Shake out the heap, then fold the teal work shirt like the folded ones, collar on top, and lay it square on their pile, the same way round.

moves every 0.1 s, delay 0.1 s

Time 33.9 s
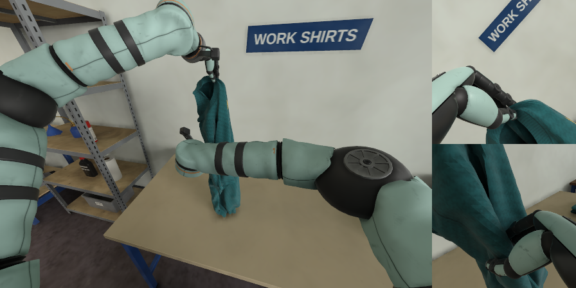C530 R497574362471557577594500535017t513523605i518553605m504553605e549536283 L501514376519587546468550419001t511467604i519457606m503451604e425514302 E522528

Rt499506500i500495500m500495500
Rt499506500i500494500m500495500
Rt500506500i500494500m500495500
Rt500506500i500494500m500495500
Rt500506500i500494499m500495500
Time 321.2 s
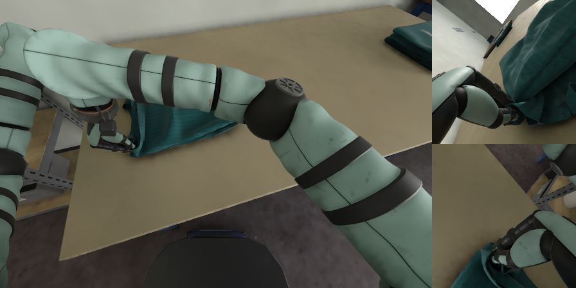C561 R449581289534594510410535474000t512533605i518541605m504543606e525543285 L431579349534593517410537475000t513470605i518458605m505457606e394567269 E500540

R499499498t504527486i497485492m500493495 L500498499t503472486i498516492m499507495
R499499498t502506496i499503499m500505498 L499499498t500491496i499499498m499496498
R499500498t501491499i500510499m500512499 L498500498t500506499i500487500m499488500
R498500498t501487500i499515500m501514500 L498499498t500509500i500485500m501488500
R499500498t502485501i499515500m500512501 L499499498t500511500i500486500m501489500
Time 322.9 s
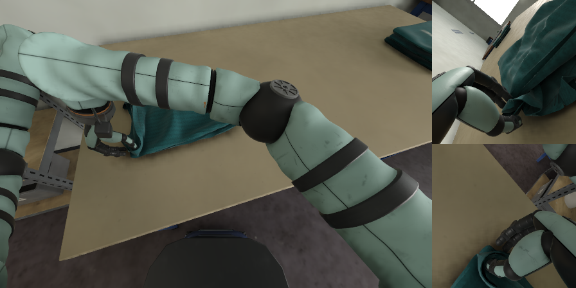C561 R447581289534594510410535474023t513522604i518557605m503557605e524543284 L429580348533593517410536477022t513478604i517444605m504443605e394566268 E500540

R500487500498500509500 L501486497497499510500
R500485501497500511500 L500484497497499512500
R499484501497500512500 L500483496497499512500
R499485500497500511500 L500483496496499511500
R499487500497500510500 L501485497496499510500
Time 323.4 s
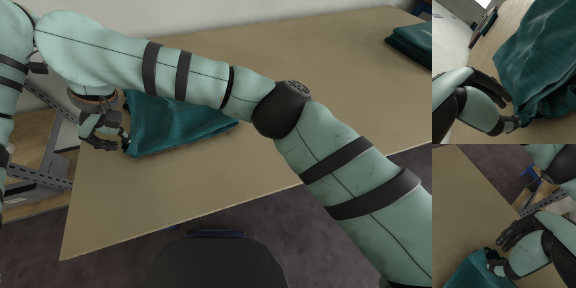C561 R445575289516599505405517472023t513522604i518557605m503557605e530545287 L428574347515598512405518474022t513478604i517444605m504443605e393558270 E500540

R500489501498500508500 L501488498498499508500
R500492500498500506500 L501491498499500506500
R500495499 L501495498499500503500
hold
hold
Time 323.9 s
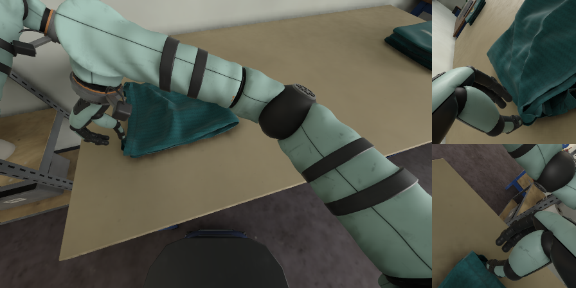C561 R444570290503600501404504472023t513522604i518557605m503557605e533547288 L428569347502600507404504472022t513478604i517444605m504443605e394552273 E500540

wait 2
R502499500t500494500i500506500m500506500 L502499497t500506500i500494500m500494500
R502500501t500488500i500512500m500512500 L504500496t500507500i500493500m500493500
R502502502501500499500t500487500i500513500m500513500 L506501495500500499500
R503503503501500498500 L507502493500500498500
R503504503501500497500 L508504492501500498500
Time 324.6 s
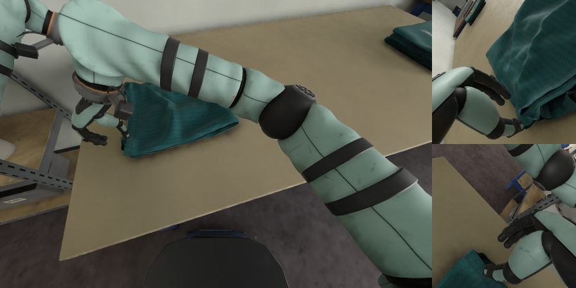C561 R445571291504600502404504472041t513513604i518567605m503567605e533548288 L429570346503600507404505472034t513484604i518437605m504437605e393553272 E500540

R503505503501500497500m500501500 L508506493501500497500
R503506503501500497500 L506508494500501497500
R503508503 L505508495500501497500
R503509502500500498500 L505510495500500498500
R502509501 L504510496
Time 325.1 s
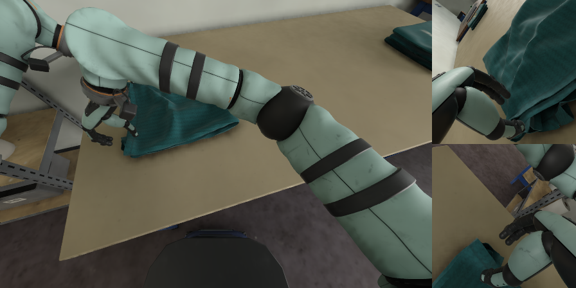C561 R446575293509600503405510472050t513508604i518571605m503571605e532548288 L433574343508599508404510473036t513485604i518437605m504436605e391558269 E500540

R502509500501500499500 L503510497499500499500
R502510500 L502511498
R502510500 L502510499500500499500
R501508499 L502508499500500499500
R501505499 L501506498
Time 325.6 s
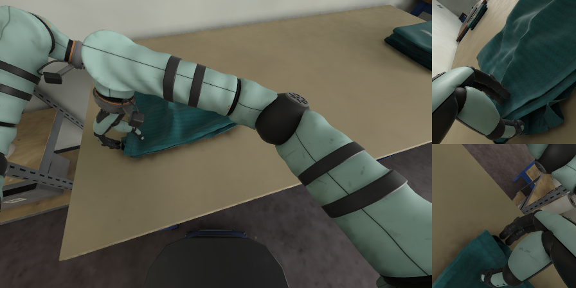C561 R446581294511599503405512472050t513508604i518571605m503571605e533552287 L434581342510599507405511472036t513485604i518437605m504436605e391562267 E500540

R501503499 L501503498
R501501498 L501501499
hold
hold
hold
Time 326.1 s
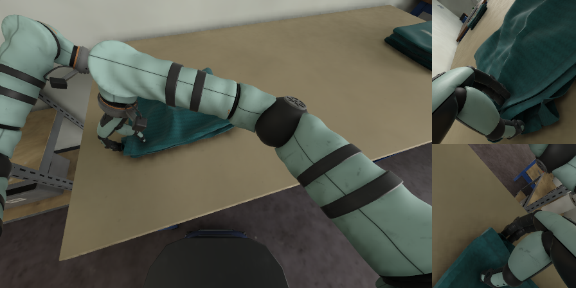C561 R446584294511599504405512472050t513508604i518571605m503571605e533553287 L434584342510599507405512472036t513485604i518437605m504436605e391563267 E500540

R501499499
R501500499 L501500499
R502501499 L501502499
L501502499
R501499499 L501502499
R501500499 L501502499
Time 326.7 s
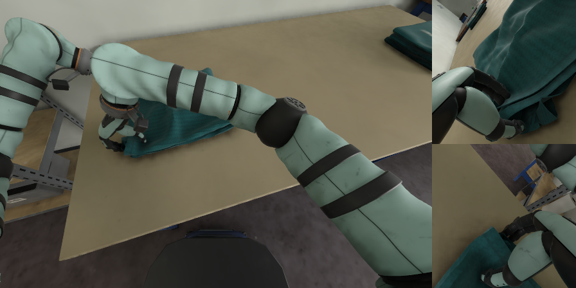C561 R447584294511599503405512472050t513508604i518571605m503571605e533554287 L434585342510599507405512472036t513485604i518437605m504436605e391564267 E500540

L501502499
R501500499 L502502499
R501501499
R501502500 L501501499
R502502500 L501502499
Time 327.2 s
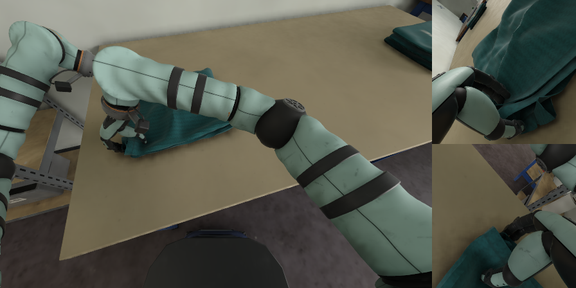C561 R446586294511599504405512472050t513508604i518571605m503571605e533554287 L434586342510599507405512472036t513485604i517437605m504436605e391565267 E500540

R502501499
R501501499
R501501500 Li501499500
L501502499
hold
hold
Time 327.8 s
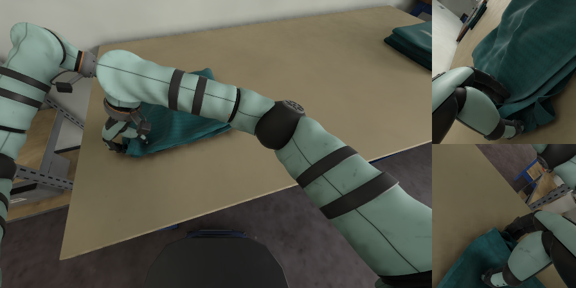C561 R447587294511599504405512472050t513508604i518571605m503571605e533555287 L434586342511599507405512472036t513485604i518437605m504437605e391565267 E500540

R501500499t500499500
R501501499
hold
Lt499500500m500499501
R502501500500500499500
R502502500t500499501 L500502499
hold
Ri500500501
Li500499501
Ri500499501 Lm500500502
R501502500t500504500i500496500m500498500
Rt501512499i500491499m500496500 Lt500497500i500503500m500502501
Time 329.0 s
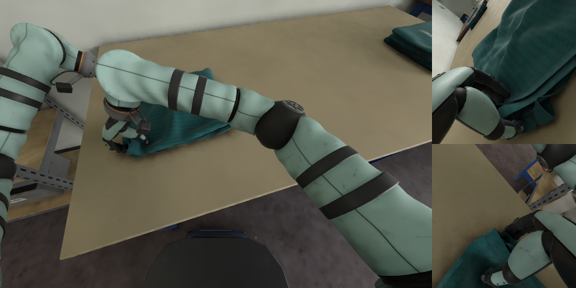C561 R447587295511599503405512472050t513508605i518571606m503571605e533555288 L434586342511599508405513472036t512485604i518436606m503436605e391565267 E500540

Rt502524495i500483497m500492498 L501503500499500500500t500495500i500507500m500506500
R501502500501500498500t503536489i499475494m500487497 L501502500500501499500
R500501499501500498500t503535488i499478494m500485497 L500502499500501499500t500496500i500507500m500506500
R500501499501500498500t503527489i500483494m500486497 L499502499500500499500t500496500i500508499m500505500
R500500500501500497500i500486495m500488498 L499502499500500498500t500496500i500508499m500505500
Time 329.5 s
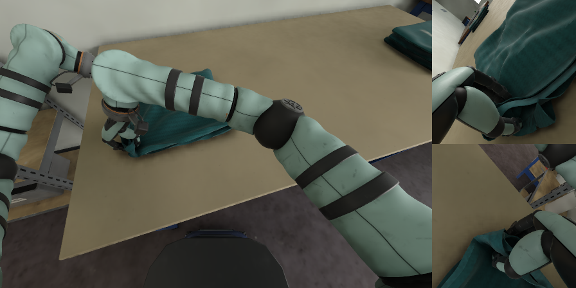C561 R446587294514599505405515472007t514534600i517551602m503557603e532554287 L434586342513599508405515473026t513481604i518442606m503441605e391566267 E500540

R500501500501500497500t502518491i500484494m500490498 L499502499500500498500t500496500i500508499m500505500
R501501499501500497500t502519491i499483494m501491499 L499502499501500497500t500495500i500507500m500505500
R501501499501500497500t502520490i499482493m501491498 L499502499501500496500t500495500i500506500m500505500
R500502500501500496500t502522489i498481492m501491497 L499502499501500496500t500495500i500507500m500505500
R500502500501500495500t502523488i499481492m500490497 L499503499501500496500t500495500i500509499m500506500
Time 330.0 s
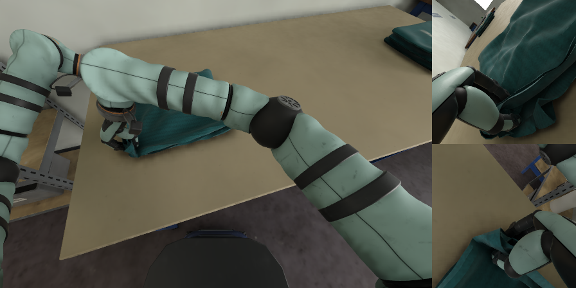C561 R446587294520598506406521472004t514534601i518549604m504551603e529552287 L434586342520597510406522474015t513475605i518450606m503446606e391568266 E500540

R501502500501500495500t502524488 Lt500494500i500509499m500506500
R501501500501500495500t502525487i498480491m500490497 L500502500500500499500t500494500i500510498m500501500
R501502500501500497500 Lt500493499
R501502500t503526486i501480490m500490496 Lt499493499
Rt503527486i499479490 Lt499492499i499502499
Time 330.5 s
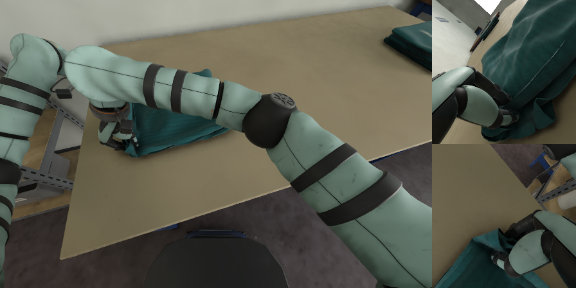C561 R446587294527596508408528473003t514533602i518548604m504549604e526549285 L434586342524596511407526474006t513471605i519457606m503448606e391569265 E500540

R502501500500500499500 L501502499t500490497i499507498m500503499
Rm501490496 Lt502477490i497516493m501509497
Rt503528485i499479489 Lt504467481i497525487m501513494
Rt503529485i499478489m501489496 Lt505465479i495526485m501513494
Lm500511495
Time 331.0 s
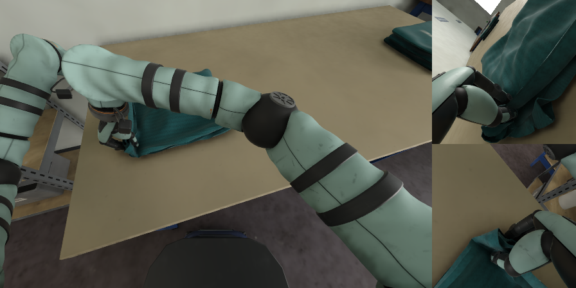C561 R446587294528596508408529473003t514533602i518547605m503548604e525549285 L434587342524596511407526474000t512465604i519457606m504452604e391569265 E500540

Rm501489495 Li496526485
Rt503530484 L500502500
Ri498477488m502488494 Lt506467480
Rt503530483
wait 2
R502501500 L500500500
R502498500500500501500 L501498500
R502495501 L501495500500500501500
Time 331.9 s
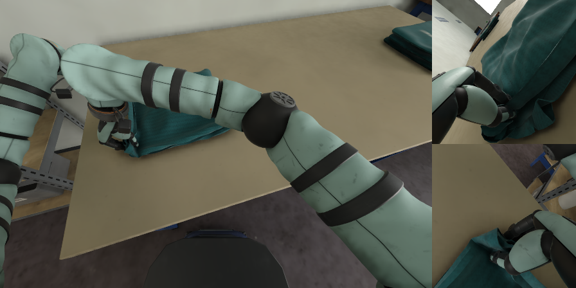C561 R446586294528596508408529473002t515533603i518547605m503547605e525548285 L434586342524597511407526474000t512465604i518457606m503453604e391569265 E500540

R502493500500500502500 L501491499500500502500
R502490499499500502500 L501489499500500502500
R503488499499500502500i498477488 L501488499500500502500
R503488499499501502500 L502487498
R502488499 L502487498500500501500
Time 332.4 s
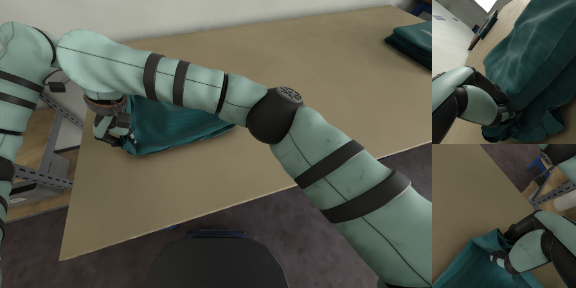C561 R447582294524597507407526473002t515532603i518547605m503547605e527547285 L434582342521597511406523474000t511465604i518457606m503453604e391566265 E500540

R502488499500500502500t503531483 L502488499500500502500
R502490499 L501490499
R502492500499500501500 L501491499500500501500
R501494500499500501500m501488494 L501493499
R501496499
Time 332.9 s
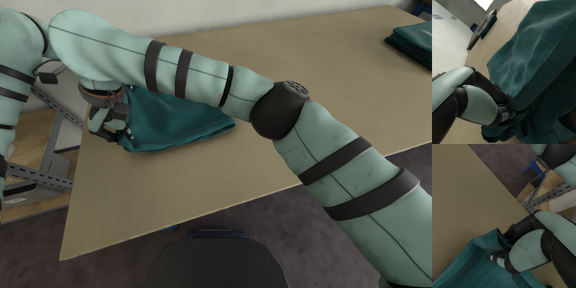C561 R447577294522597506407523473002t515533603i518547605m503547605e528545286 L435577342519598510406521474000t511465604i518457606m503453604e390563267 E500540

hold
Ri498476487
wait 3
R501499499t503531482
hold
hold
L501501499500500501500
L501503499
L500503499
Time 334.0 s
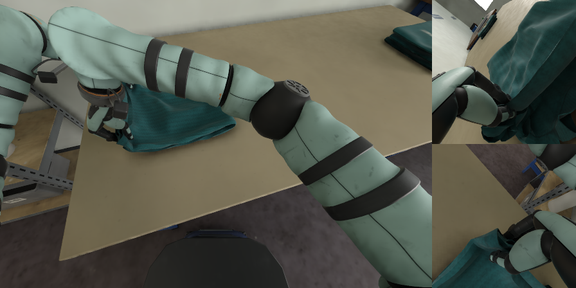C561 R447577294522597506406523473002t515533603i518547605m504547605e529545286 L435577342519598510406521474000t511465604i518457606m503453604e390562267 E500540

L500503498499499501500
L500504498
L500504499
L500504499
R501499499 L500503499500500501500
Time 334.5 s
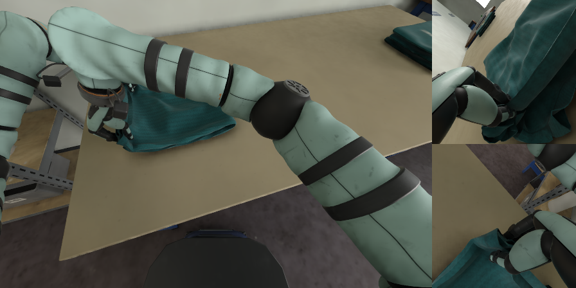C561 R447577294522597506406523473002t515533603i518547605m504547605e529545286 L434580342517598509406519473000t511465604i518457606m503453604e390564266 E500540

hold
hold
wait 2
L500499498t505472484i497522488m501506497
L499499498t503492495i499504497m500495500
L498499498t501517501i500482501m500482502
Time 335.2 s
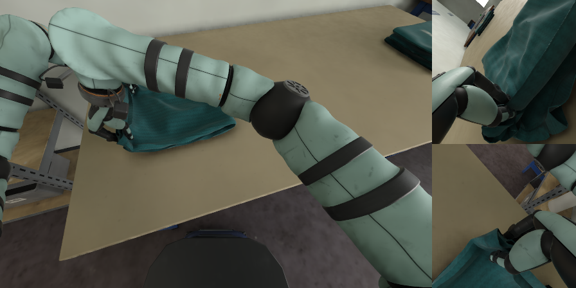C561 R447577295522597506406523473002t515533603i518547605m504547605e529545286 L434581342517598509406519473000t511465604i518457606m503453604e390564266 E500540

L498499498t502526501i500475500m500479501
L498498498t502529501i499475499m500482501
L498498498499500500500t501517500m500491500
L498499498t500506500i500494499m500497500
L499499498500500500500i500499500
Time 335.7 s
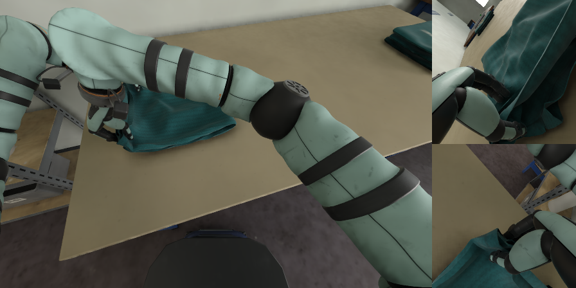C561 R447577294522597506406523473002t515533603i518547605m504547605e529545286 L432581341517598509406519473047t513491604i517432605m503431605e390564265 E500540

L498499497t500499500
Lt500499500
L498498498
L498498498
L498499498
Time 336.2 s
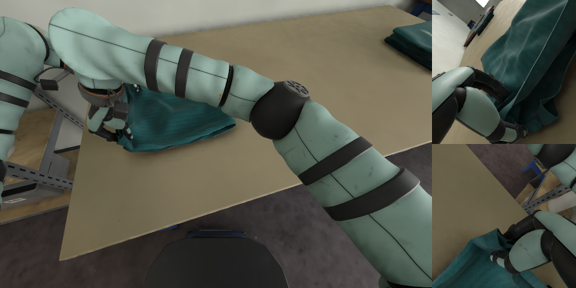C561 R447577295522597506406523473002t515533603i518547605m504547605e529545286 L431582341517598509406519473048t513491605i517431605m503431605e389564265 E500540

L499499498
L499498498
L498498498
hold
hold
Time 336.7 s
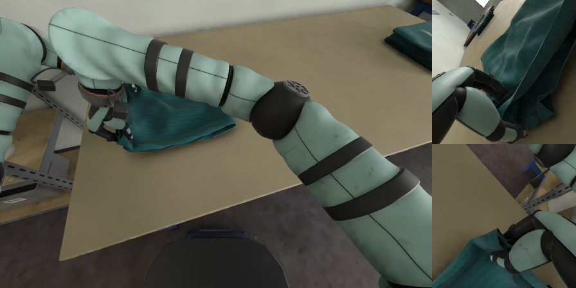C561 R447577295522597506406523473002t515533603i518547605m504547605e529545286 L430582340517598509406519473047t513491605i517431605m503431605e388564264 E500540

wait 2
L501500499
L502501499
L502502499500500499500
L501502499
L501502499
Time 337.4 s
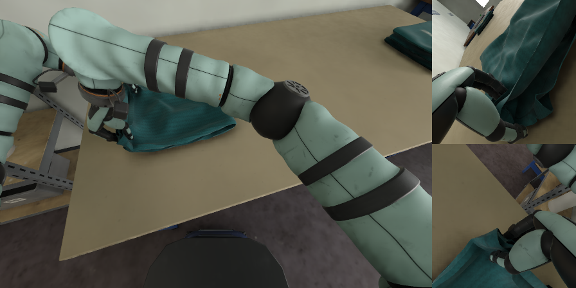C561 R447577295522597506406523473002t515533603i518547605m504547605e529545286 L430583340518598508406519473047t513491605i517431605m503431605e389565264 E500540

L502502499
L502502499
L501501499
L501500499
hold
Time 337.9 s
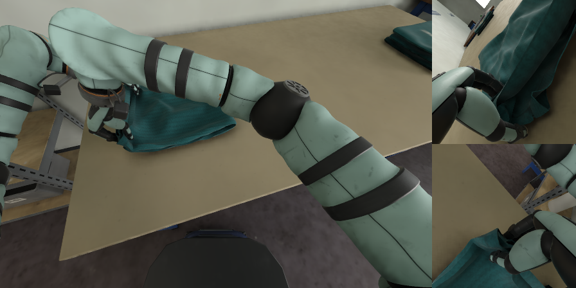C561 R447577295522597506406523473002t515533603i518547605m504547605e529545286 L430585340518598508406520473047t513491605i517431605m503431605e389566264 E500540

hold
hold
L501500499
L501501499
L501502499
L502502499m500501500
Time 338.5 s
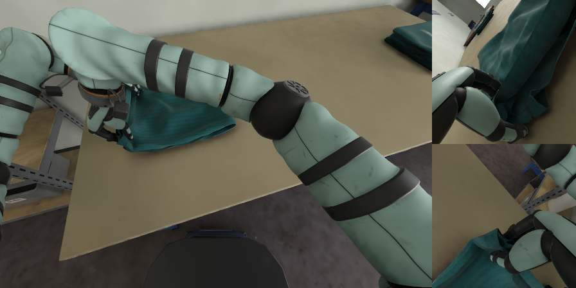C561 R447577295522597506406523473002t515533603i518547605m504547605e529545286 L430586341518598508406520473048t513491605i517431605m503430605e389566264 E500540

L502502499
L502502499500501500500
hold
hold
L501502499t501499500
hold
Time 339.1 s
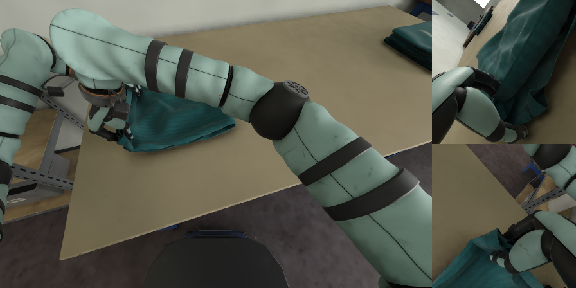C561 R447577295522597506406523473002t515533603i518547605m504547605e528545286 L430586341518598508406519473047t512491604i517431605m503431605e389566264 E500540

Lt501498500
hold
hold
Lm501500500
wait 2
Lt500494500i500506500m500506500
L501501499500500498500t500488500i500511500m500511500
L501501499501500497500t500494500i500503500m500501500
L501501499501500497500t501483497i500509498m500504499
L501501499501500497500t503472491i500517495m500510497
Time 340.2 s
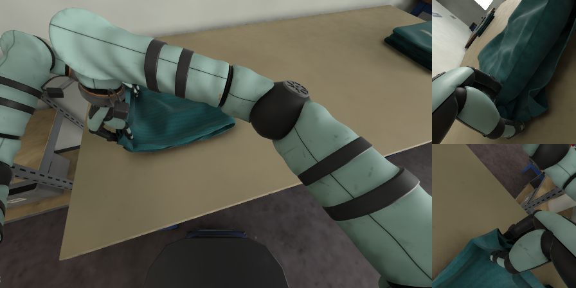C561 R447577295522597506406523473002t515533603i518547605m504547605e528545286 L430586341520598509406522473034t512484604i517437605m504436605e389567264 E500540

L501501499501500497500t504466487i499523493m500514497
L501500499501500497500i499518494m500513497
L501501499501500496500t501487495i500511497
L500501499501500497500t501492498i500509498m500506500
L500501499t500498500i500506499m500504500
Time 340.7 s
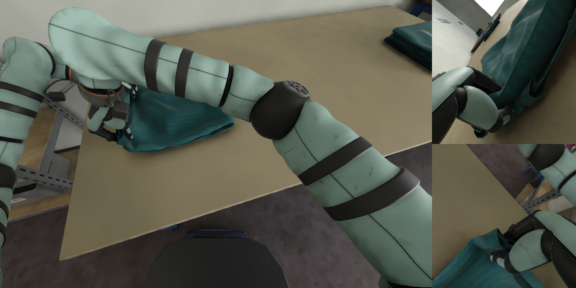C561 R447577295522597506406523473002t515533603i518547605m504547605e528545286 L430587341526596511408528474002t514463600i517449603m504446603e389569263 E500540

L501502499500500499500t499501501i500504500m500503501
Lt499502501i500503500
Lt499503502i501501501
L501503499t499504502i500500501
Li500499501m500501501
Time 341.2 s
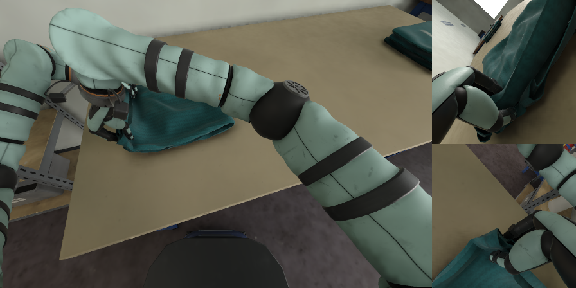C561 R447577295522597506406523473002t515533603i518547605m504547605e528545286 L430587341528595512408530474006t513467602i517451604m504447604e389570263 E500540

Lt500503501m500501501
Li500498500
Lt500503501
hold
Lt499503501
hold
Lt499504501
hold
Lt500496499i500504499m500503500
L500502499500500499500t502485494i500511496m500507498
L499502499500500497500t503474487i499518492m500511496
L500502499501500496500t504473485i499518491m500512495
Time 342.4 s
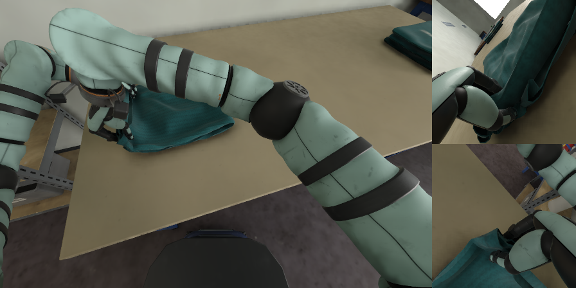C561 R447577295522597506406523473002t515533603i518547605m504547605e528545286 L430587341530595512409532474002t514465602i518452604m504449604e389570262 E500540

L500502499501501496500i500519491
L500502499501501496500
L500502499501500497500t504475485i500520491m501510496
hold
L500502499500500499500t504474485i500521490m501510496
